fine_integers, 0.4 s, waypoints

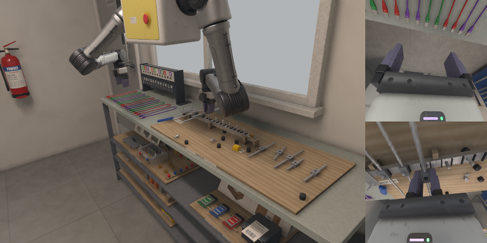R 239 -13 906, -1 0 -100, -2 -100 0, 19. L 39 569 991, 0 0 -100, 0 -100 0, 94. Base. Camera -559 -888 1337, 54 75 -38, 80 -60 -6
23938,-1294,90586,31406,-325,-95,1877,3908,56928,99094,-31410,5,-12,9400,0,0,0

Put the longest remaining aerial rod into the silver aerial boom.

23905,-1286,89755,31405,-323,-104,27,3909,56926,99098,-31409,7,-12,9400,0,-6,-1
